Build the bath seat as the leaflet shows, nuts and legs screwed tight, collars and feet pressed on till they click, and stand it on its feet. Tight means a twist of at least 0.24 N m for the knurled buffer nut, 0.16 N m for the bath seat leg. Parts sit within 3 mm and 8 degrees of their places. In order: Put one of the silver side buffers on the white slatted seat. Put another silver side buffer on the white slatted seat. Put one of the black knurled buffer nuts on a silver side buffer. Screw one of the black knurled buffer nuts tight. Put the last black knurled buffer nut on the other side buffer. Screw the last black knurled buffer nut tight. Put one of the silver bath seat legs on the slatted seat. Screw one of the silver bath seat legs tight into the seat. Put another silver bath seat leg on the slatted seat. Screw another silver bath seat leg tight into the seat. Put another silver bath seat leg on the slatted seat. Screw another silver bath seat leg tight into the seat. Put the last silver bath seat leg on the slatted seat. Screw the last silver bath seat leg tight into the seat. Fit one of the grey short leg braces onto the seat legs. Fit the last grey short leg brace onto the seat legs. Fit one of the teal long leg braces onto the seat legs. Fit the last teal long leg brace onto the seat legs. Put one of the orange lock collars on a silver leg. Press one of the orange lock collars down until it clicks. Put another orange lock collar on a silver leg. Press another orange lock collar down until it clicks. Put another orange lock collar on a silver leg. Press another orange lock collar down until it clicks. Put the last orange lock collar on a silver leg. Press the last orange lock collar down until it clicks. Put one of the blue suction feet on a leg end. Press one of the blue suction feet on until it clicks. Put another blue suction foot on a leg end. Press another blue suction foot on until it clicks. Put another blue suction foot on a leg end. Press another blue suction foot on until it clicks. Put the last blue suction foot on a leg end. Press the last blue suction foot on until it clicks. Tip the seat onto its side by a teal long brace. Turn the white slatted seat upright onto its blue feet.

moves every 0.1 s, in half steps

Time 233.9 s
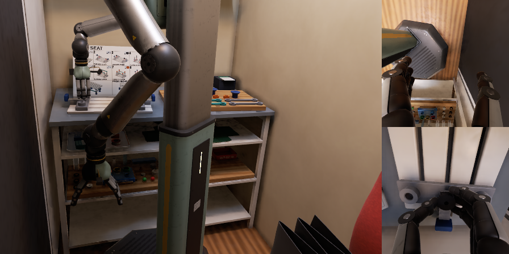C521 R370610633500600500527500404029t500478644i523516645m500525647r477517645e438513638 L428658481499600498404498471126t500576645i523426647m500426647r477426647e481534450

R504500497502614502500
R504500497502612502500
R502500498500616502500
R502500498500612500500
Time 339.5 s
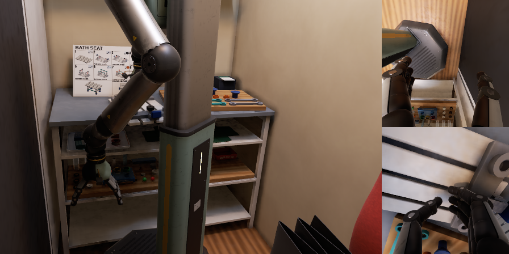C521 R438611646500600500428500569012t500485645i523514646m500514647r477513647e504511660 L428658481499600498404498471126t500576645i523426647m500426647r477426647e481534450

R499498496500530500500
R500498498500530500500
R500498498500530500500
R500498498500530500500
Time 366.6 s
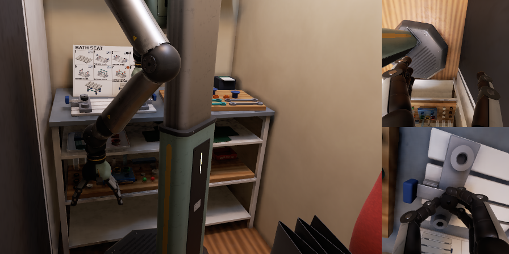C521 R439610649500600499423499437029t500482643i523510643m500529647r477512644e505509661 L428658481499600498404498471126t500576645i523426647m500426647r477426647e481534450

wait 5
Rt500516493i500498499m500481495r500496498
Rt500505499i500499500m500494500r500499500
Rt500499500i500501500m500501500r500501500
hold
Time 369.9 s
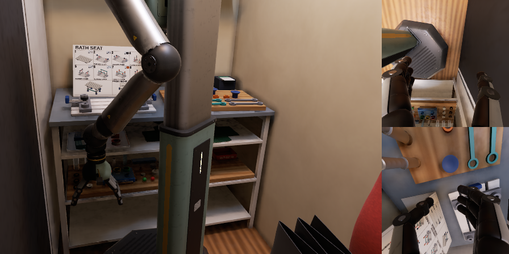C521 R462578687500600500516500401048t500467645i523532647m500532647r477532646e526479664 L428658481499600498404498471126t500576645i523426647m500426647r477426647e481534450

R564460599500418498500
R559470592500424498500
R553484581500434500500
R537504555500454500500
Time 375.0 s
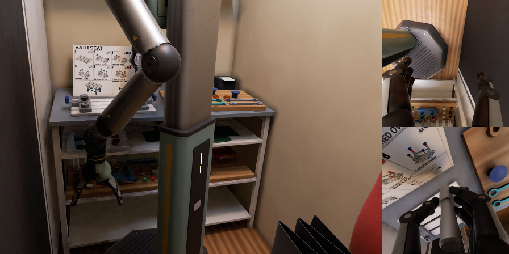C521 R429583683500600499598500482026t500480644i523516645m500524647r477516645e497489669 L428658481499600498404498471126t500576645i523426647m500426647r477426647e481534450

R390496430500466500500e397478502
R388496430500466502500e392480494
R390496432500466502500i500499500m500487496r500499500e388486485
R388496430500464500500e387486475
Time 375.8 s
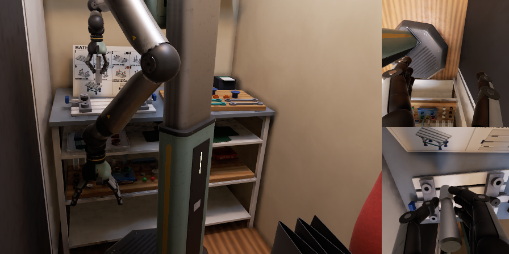C521 R381583653500600499594501535026t500480644i523515645m500523647r477515645e449485658 L427658481499600498404498471126t500576645i523426647m500426647r477426647e481534450

R414518442500472500500
R441526460500482502500
R468528479502490502500
R491518493
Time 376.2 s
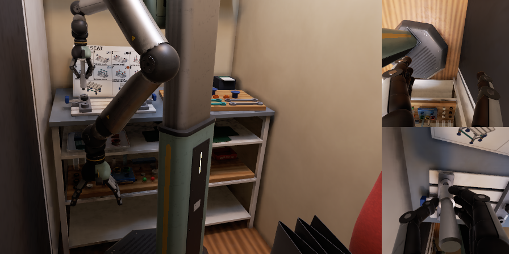C521 R367589643500600500587500549026t500480644i523515645m500523647r477515645e434488646 L427658481499600498404498471126t500576645i523426647m500426647r477426647e481534450

hold
hold
hold
hold
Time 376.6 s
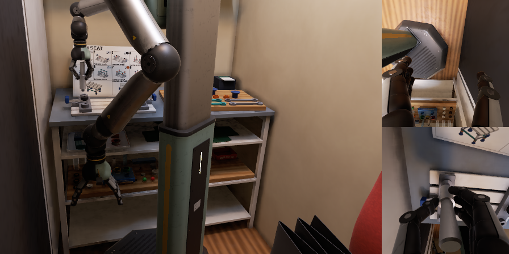C521 R366589643500600500587500549026t500480644i523515645m500523647r477515645e434489646 L428658481499600498404498471126t500576645i523426647m500426647r477426647e481534450

R502502498
R504506499502500500500
R504508501
R504508501502500500500
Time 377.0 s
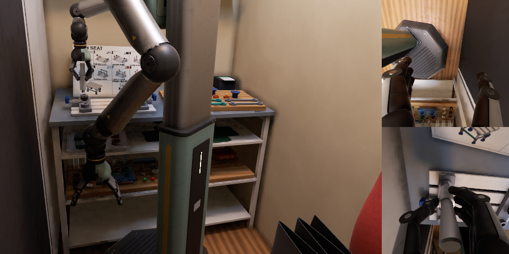C521 R367591644500600501587500549026t500480644i523515645m500523647r477515645e434489645 L427658481499600498404498471126t500576645i523426647m500426647r477426647e481534450

R504510501502500498500
R504510501
R502508500502500500500
R502508498
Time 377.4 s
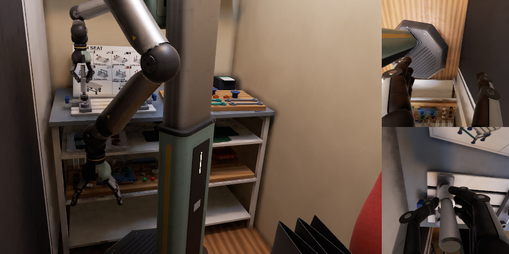C521 R367593644501600502587498549026t500480644i523515645m500523647r477515645e433491644 L427658481499600498404498471126t500576645i523426647m500426647r477426647e481534450

R502508498
R502510498
R502510498
R502508500
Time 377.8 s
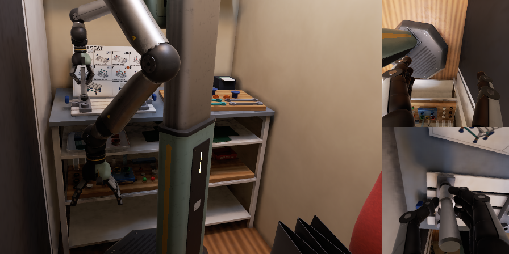C521 R367596644501600502587498549026t500480644i523515645m500523647r477515645e432492643 L427658481499600498404498471126t500576645i523426647m500426647r477426647e481534450

R502498500
hold
R502498500
hold
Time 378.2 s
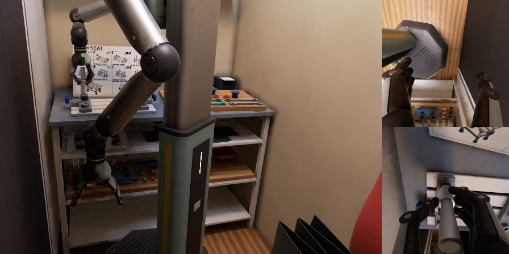C521 R367596644501600502587498549026t500480644i523515645m500523647r477515645e432492643 L427658481499600498404498471126t500576645i523426647m500426647r477426647e481534450

hold
hold
R502498500498548502500
R502498502497596505500
R502500502498612502500
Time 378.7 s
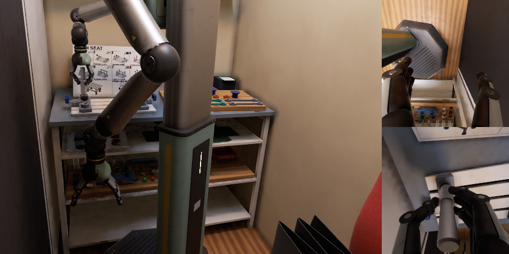C521 R367596644500600500599500516026t500479644i523515645m500523647r477515645e434494644 L427658481499600498404498471126t500576645i523426647m500426647r477426647e481534450

R504500501500612500500
R504500501500612500500
R504500501500616502500
R506500501500616502500
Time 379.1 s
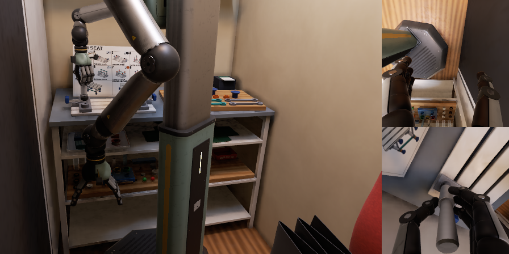C521 R367596645500600500576500435026t500479644i523515645m500523647r477515645e435499643 L427658481499600498404498471126t500576645i523426647m500426647r477426647e481534450

R508500501500614500500
R508500501500612500500
R508500499500614500500
R508500499500614500500
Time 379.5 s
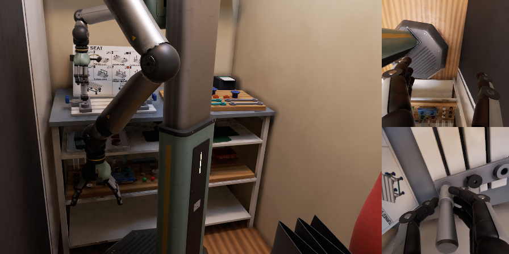C521 R367596645499600500500500400026t500479644i523515645m500523647r477515645e437503643 L427658481499600498404498471126t500576645i523426647m500426647r477426647e481534450

R508500499502614500500
R508500497502614500500
R507500495500614500500
R505500495500614500500
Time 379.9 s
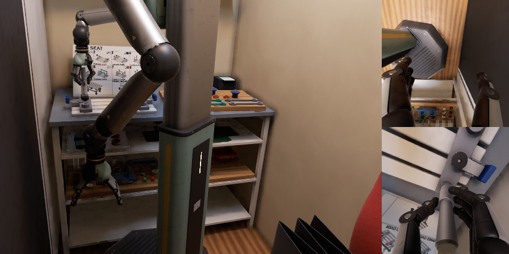C521 R368596645500600500423500436026t500479644i523515645m500523647r477515645e439507642 L427658481499600498404498471126t500576645i523426647m500426647r477426647e481534450

R505500495500612500500
R505500493500614500500
R503500493500614500500
R503500493502614500500
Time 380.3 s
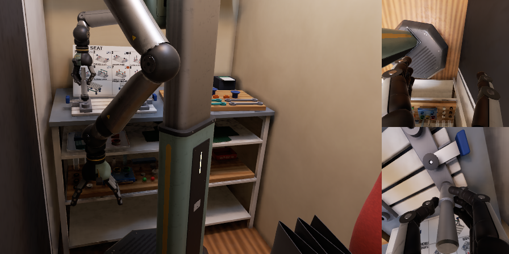C521 R368596645500600500401500516026t500480644i523515645m500523647r477515645e439511640 L427658481499600498404498471126t500576645i523426647m500426647r477426647e481534450

R501500492502614500500e497502494
R501500494500614500500e496496499
R499498494500614500500
R499500494500614500500e495500495
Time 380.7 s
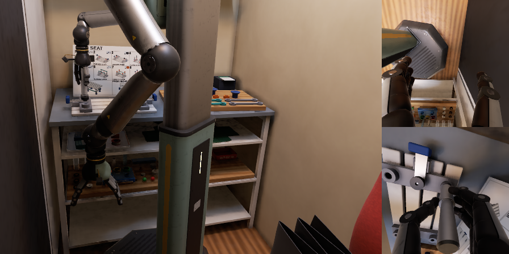C521 R368596644500600500449500586026t500480644i523515645m500524647r477515645e439512639 L427658481499600498404498471126t500576645i523426647m500426647r477426647e481534450

R497500494502606502500
R499498496502564500500
R499498496500524500500
hold
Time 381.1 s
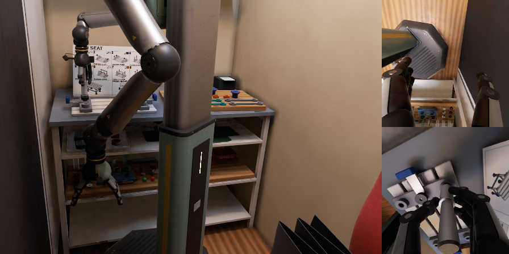C521 R368596644500600500498500600026t500480644i523515645m500524647r477515645e438512638 L427658481499600498404498471126t500576645i523426647m500426647r477426647e481534450

hold
Rt500505499m500489497
Rt500502500m500496499
Rt500499500m500501500
Ri500501500r500501500
Rt500499500i500502500r500502500
R502500498t500498500m500500499
Rt500496500i500504500m500502500r500504500
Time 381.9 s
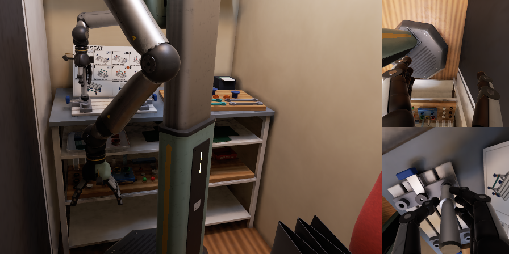C521 R368596643500600500497500600031t500478644i523516645m500527647r477517645e439512638 L427658481499600498404498471126t500576645i523426647m500426647r477426647e481534450

Rt500493500i500509501m500506500r500509501
Rt500493500i500510501m500506500r500509501
Rm500504500r500508501
Ri500505501m500499500r500505501
